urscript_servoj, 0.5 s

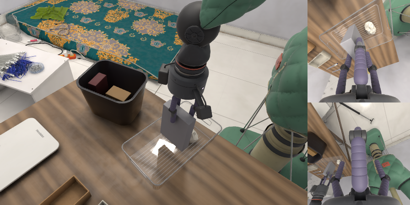R joints -23 35 14 76 -21 64 34, 563 11 300, 0 0 -100, 0 -100 0, 102. L joints 31 12 20 104 -29 36 -30, 411 424 168, 0 -1 -100, -36 -93 1, 41. Torso joints 170. Camera 331 789 600, 27 -62 -74, -90 -43 4
servoj([-0.4080, 0.6185, 0.2517, 1.3320, -0.3597, 1.1092, 0.5977]) # right
rq_move(0) # right
servoj([0.5348, 0.2180, 0.3485, 1.8160, -0.5028, 0.6362, -0.5179]) # left
rq_move(152) # left
set_torso([0.170])

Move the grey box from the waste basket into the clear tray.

servoj([-0.4081, 0.6170, 0.2521, 1.3336, -0.3601, 1.1089, 0.5983]) # right
servoj([0.5659, 0.2836, 0.4015, 1.7899, -0.5848, 0.5426, -0.4658]) # left
rq_move(102) # left
